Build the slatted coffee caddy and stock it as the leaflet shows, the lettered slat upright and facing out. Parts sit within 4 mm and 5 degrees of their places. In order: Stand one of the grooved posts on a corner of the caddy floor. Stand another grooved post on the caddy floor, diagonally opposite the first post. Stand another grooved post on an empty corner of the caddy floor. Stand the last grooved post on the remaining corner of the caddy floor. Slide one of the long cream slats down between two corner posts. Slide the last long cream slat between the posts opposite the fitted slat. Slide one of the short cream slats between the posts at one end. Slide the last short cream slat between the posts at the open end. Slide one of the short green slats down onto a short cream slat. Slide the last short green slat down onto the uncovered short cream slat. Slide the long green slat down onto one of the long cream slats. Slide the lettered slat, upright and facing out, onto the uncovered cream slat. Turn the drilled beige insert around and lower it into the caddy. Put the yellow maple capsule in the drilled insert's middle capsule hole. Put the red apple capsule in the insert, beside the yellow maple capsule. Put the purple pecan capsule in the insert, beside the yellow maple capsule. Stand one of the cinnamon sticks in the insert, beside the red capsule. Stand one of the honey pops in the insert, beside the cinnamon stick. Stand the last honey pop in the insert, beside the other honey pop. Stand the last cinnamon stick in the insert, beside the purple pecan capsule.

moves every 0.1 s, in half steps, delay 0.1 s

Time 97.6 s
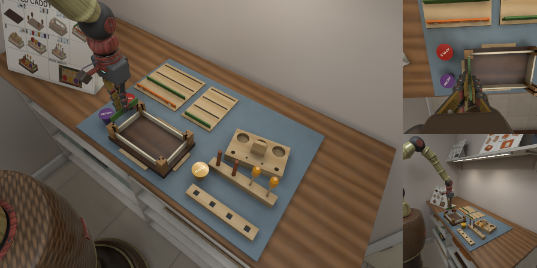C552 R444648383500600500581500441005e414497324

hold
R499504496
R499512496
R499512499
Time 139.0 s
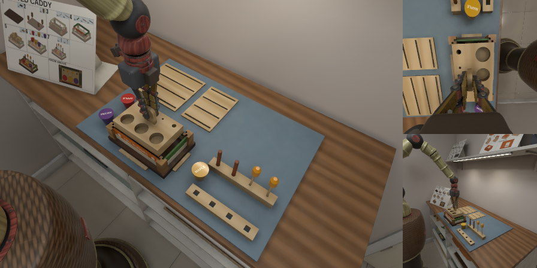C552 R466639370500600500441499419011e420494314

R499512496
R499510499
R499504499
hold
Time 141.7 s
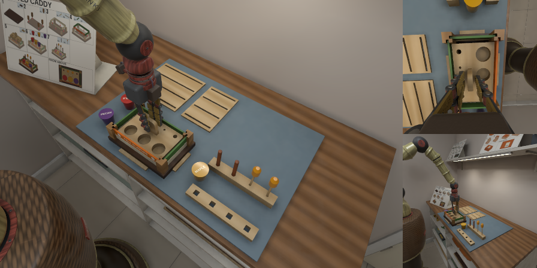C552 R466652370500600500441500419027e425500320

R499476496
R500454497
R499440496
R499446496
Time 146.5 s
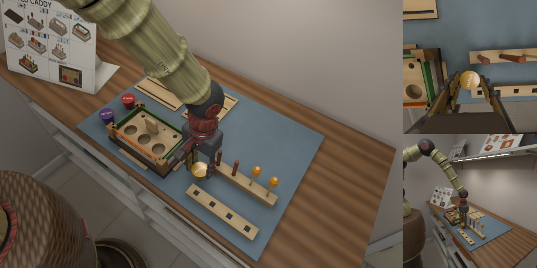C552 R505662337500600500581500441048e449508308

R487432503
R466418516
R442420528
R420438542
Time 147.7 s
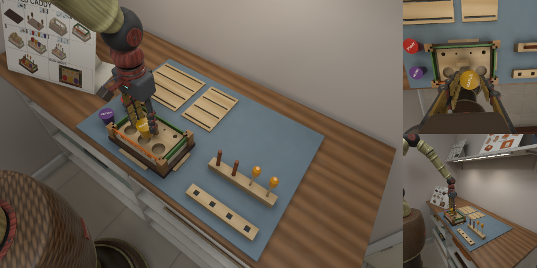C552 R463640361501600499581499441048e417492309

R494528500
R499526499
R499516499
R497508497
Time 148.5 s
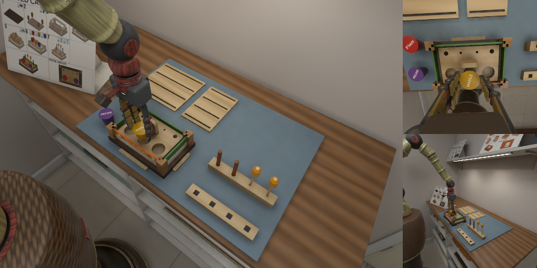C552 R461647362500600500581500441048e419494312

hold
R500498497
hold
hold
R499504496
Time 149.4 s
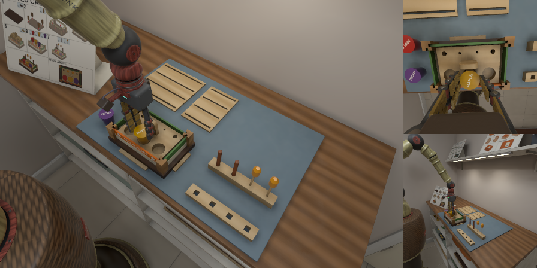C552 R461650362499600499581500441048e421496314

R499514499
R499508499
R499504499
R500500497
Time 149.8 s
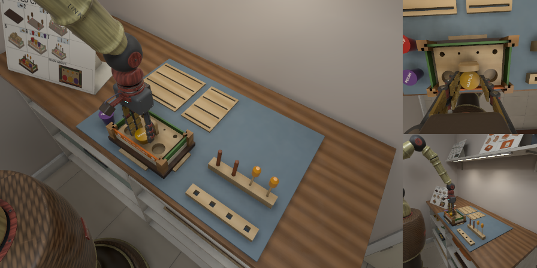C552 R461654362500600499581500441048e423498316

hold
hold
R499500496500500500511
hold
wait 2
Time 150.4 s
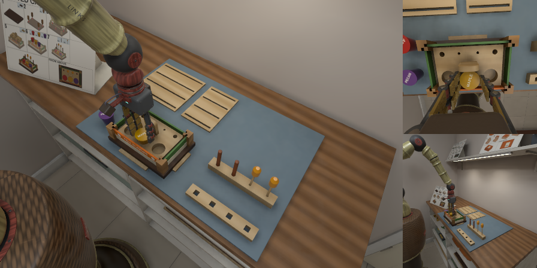C552 R461654362500600500581500441049e423498316

hold
R499496499
R499492499
R500484497
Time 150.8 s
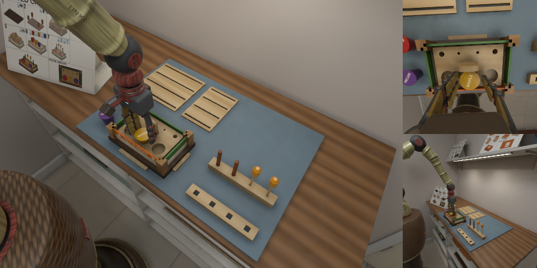C552 R461654362499600499581500441059e423498317

R499468499
R497446500500498500500
R494436508500488500500
R488440519500478500500
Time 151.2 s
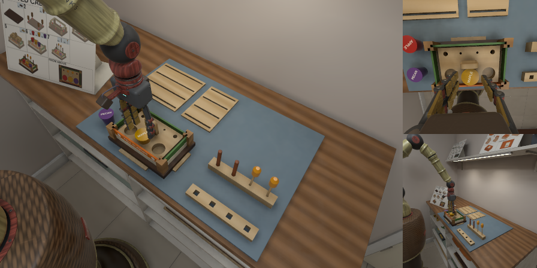C552 R461646363500600500582500442059e420495313

R481458533500466500500
R477480547500454500500
R474494552500446500500
R473496556501444501500
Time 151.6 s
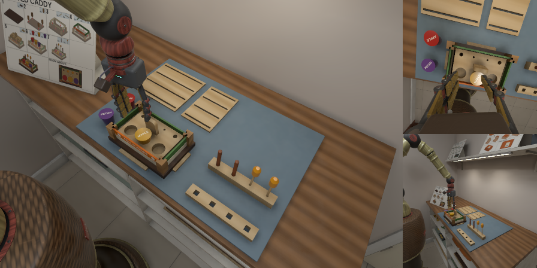C552 R457639371500600499595500468059e416492313

R471496555501444501503
R471496555501442501500
R470498553501442501500
R471498555501442501500
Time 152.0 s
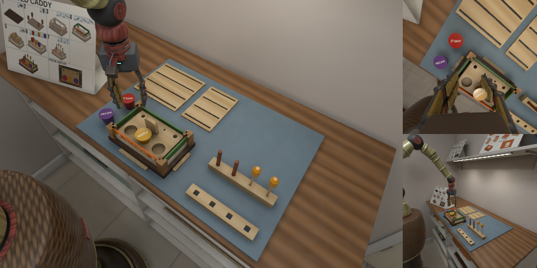C552 R451639384500600499599500511061e415494319

R470498556503444500500
R471500558503444500500
R471512555501444501500
R473532554500444500500
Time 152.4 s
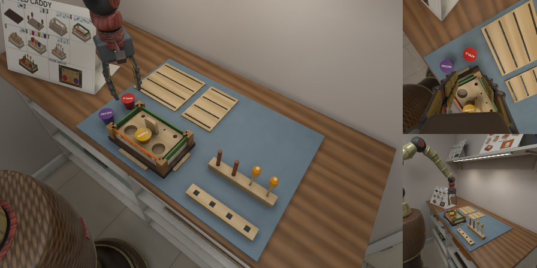C552 R445640397500600499585500552062e413497327

R476546548501450499500
R478550538503460500500
R486540523503472500500
R492522509503484500500
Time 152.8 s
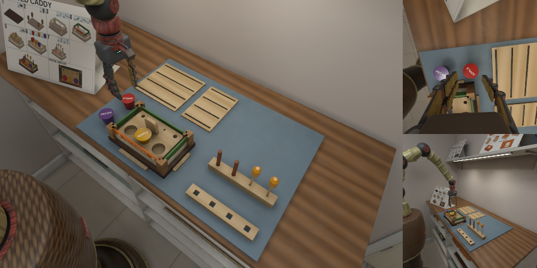C552 R440651407500600499563501578062e413505338

R497506503
hold
hold
hold
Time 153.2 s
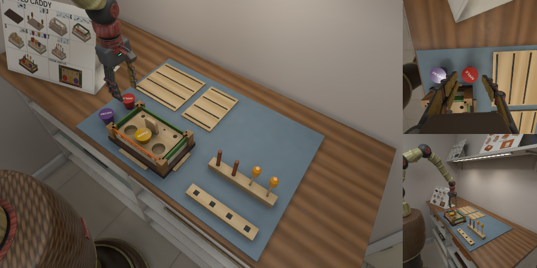C552 R439653408500600500559500581062e414507340

hold
R500504497
R500514497
R500528497
R499538499
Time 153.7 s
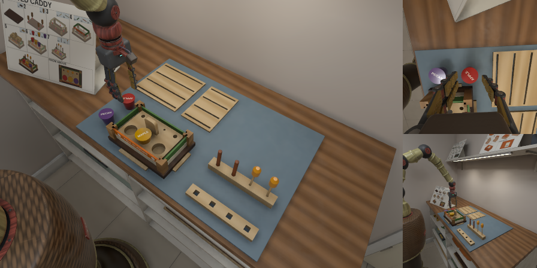C552 R439655408500600500559500581062e414508341

R497532497
R499520496500500500477
R500506497
hold
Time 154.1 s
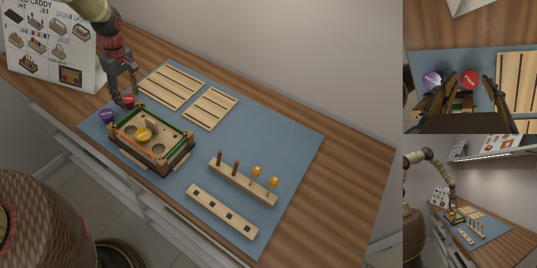C552 R439662408500600499559501581062e415512345

hold
hold
hold
hold
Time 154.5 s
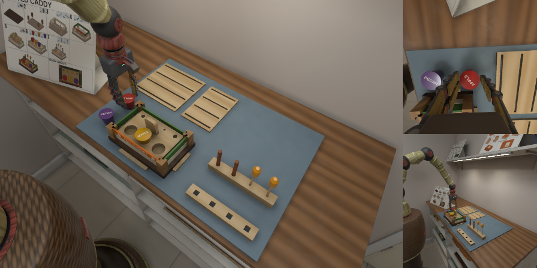C552 R439662408500600500559500581050e415512345

hold
hold
hold
hold
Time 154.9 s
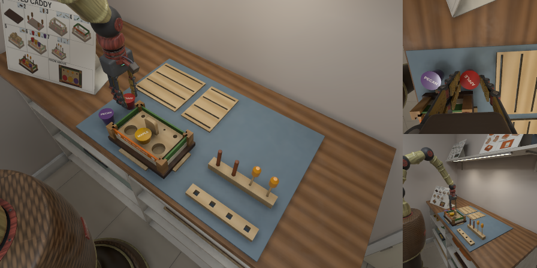C552 R439662408500600500559500581048e415512345

R499488496
R499476496
R499450496
R499428493
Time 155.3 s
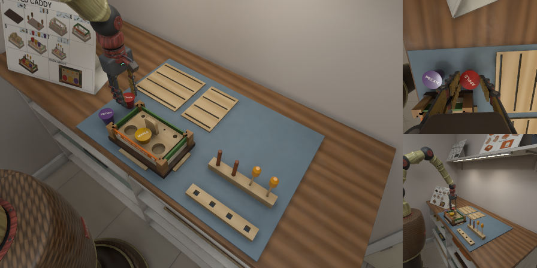C552 R439660408500600500559500581048e415511344

R503414479
R509416459
R517434432
R524460407
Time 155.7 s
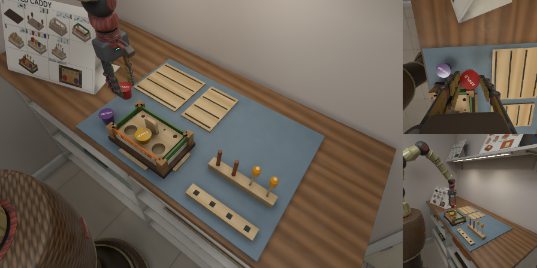C552 R440644404500600501559500581048e412501333

R528486390
R529502386
R524522398
R519536419
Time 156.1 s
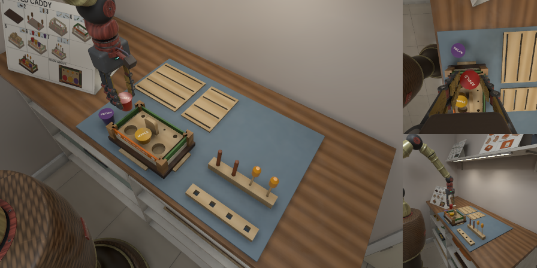C552 R446640383499600501559500581048e412494318

R511534450
R506522473
R502508490
R499502496
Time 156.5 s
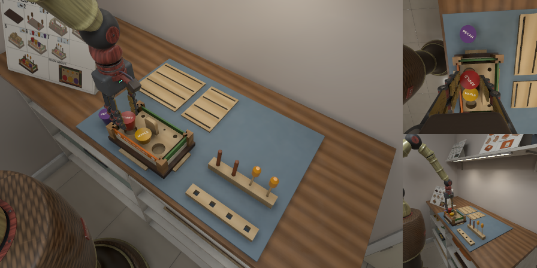C552 R449646371500600500559500581048e414494316

hold
R499498496
hold
hold
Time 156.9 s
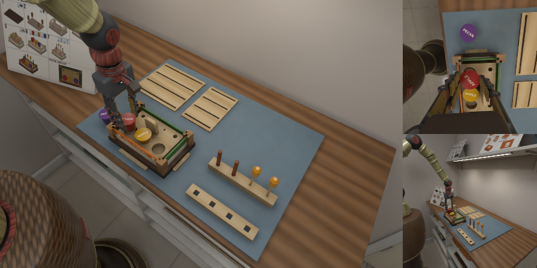C552 R449647371500600500559500581048e414495316

R499504496
R499512496
R500518497
R500520500
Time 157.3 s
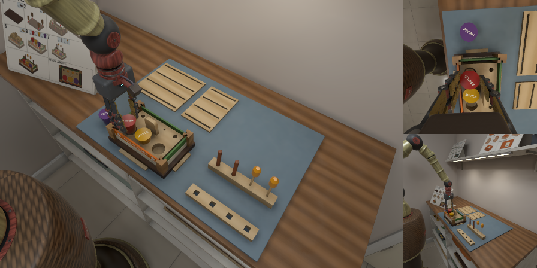C552 R449649371500600500559501581048e415495317

R499518499
R499514496
R500508497
R500504497
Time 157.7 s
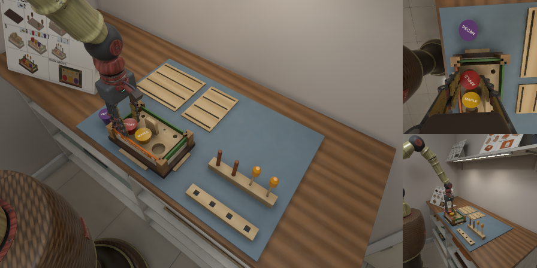C552 R449654371500600500559501581048e417498320

hold
hold
R499498499500498500511
hold
R500498497500500500500
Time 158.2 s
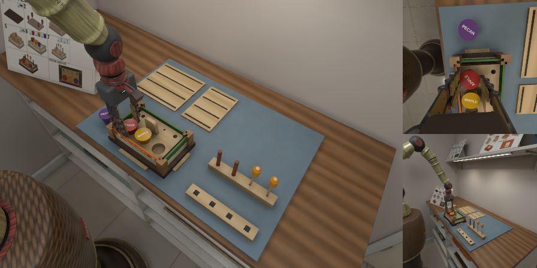C552 R449654371500600500559500581048e417498320

hold
hold
hold
hold
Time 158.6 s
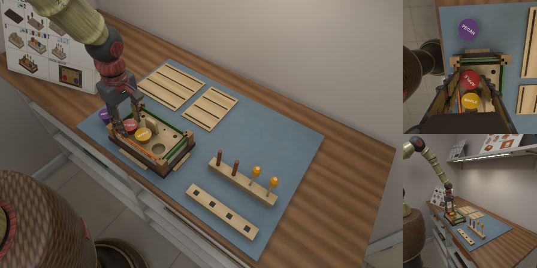C552 R449654371500600500559501581057e417498320

R497496497
hold
R499490499
R500480497
R500470497
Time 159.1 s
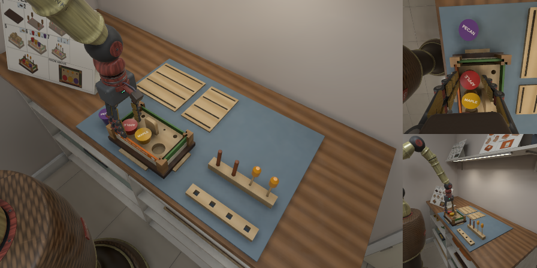C552 R449654371500600500559501581059e417498320

R497468497
R490478504
R479490513
R460498527
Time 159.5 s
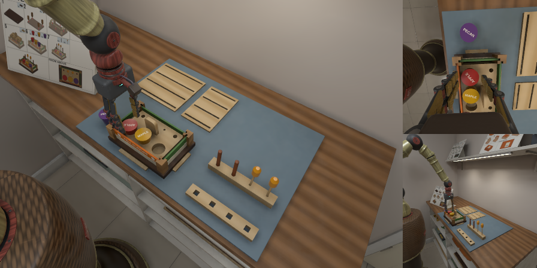C552 R448648371500600500559500581059e415495317

R442498540500500500504
R428496551
R422498553
R431508545
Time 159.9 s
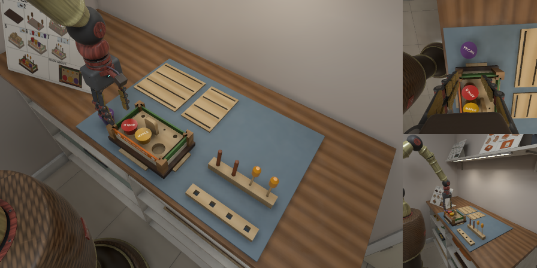C552 R437648380500600499559500581059e410496322

R447516537
R469516522
R484512509
R494504500
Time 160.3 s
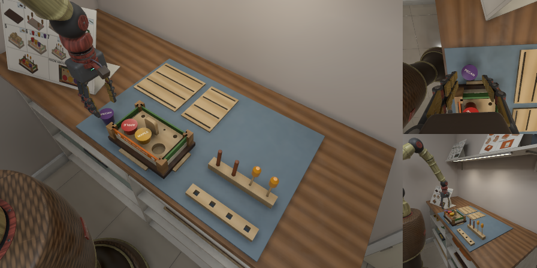C552 R425652389501600499559501581063e406499328

hold
hold
hold
R499506499
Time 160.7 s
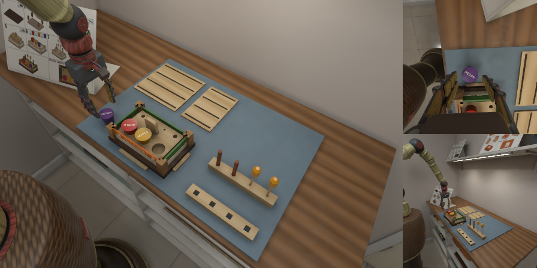C552 R425653389500600499559500581063e406499329

R499516499
R499528499
R500536497
R499532496
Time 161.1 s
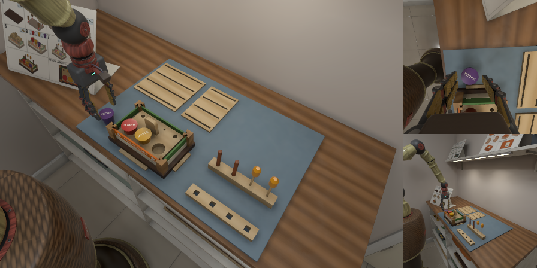C552 R424656389500600499559501581063e407501331

R499520496501500501476
R497506497
hold
R500496497
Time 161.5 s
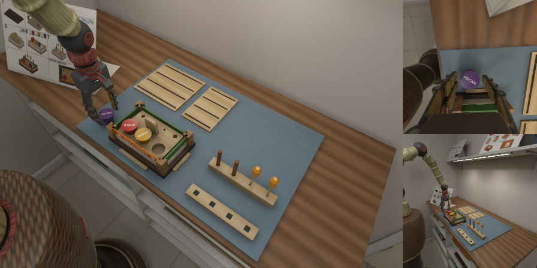C552 R424662389499600500559501581063e408504334

hold
hold
hold
hold
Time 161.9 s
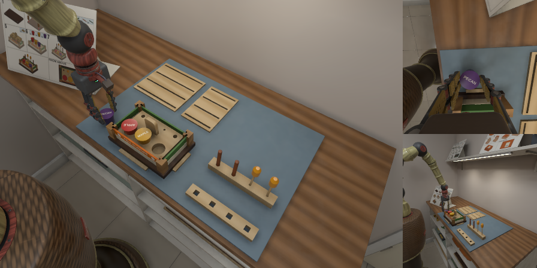C552 R424662389499600500559501581049e408504334

hold
hold
hold
R499490499
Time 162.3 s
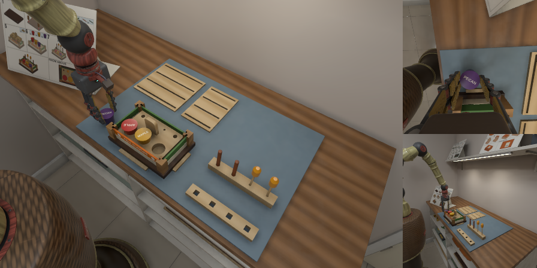C552 R424662389499600500559501581048e408504334

R500478497
R499452496
R502428493
R514414485
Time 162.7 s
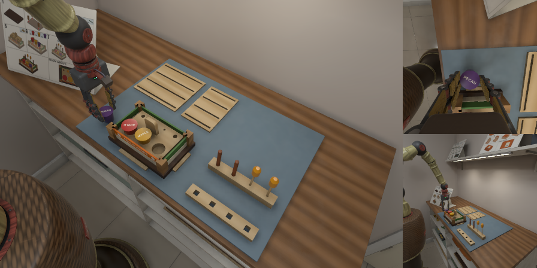C552 R425657389499600500559500581048e407501331

R530416473
R555434457
R580456442
R595480429
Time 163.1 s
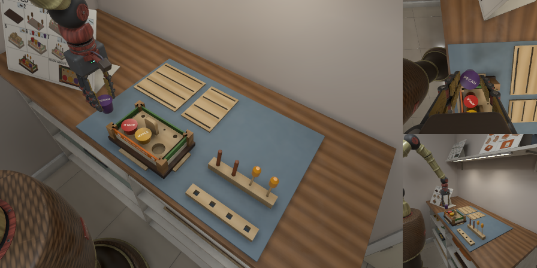C552 R431641384499600501559500581048e406493318

R601492424
R603498420
R603498420
R597498425
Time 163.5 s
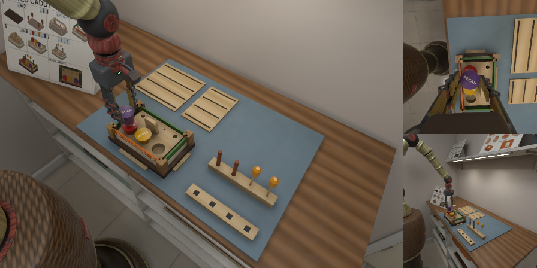C552 R452639369498600501559501581048e413491310

R588498433
R565502450
R543508467
R519524483
